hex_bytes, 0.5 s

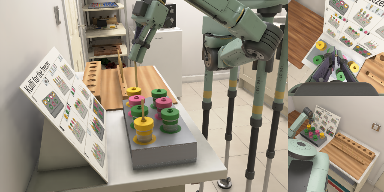R -33 171 730, -38 87 -32, -66 -1 75, 5. Base. Camera 1296, -2 37 93, 100 4 0

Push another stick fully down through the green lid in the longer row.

8476C98F88207F57A6FFF800800800
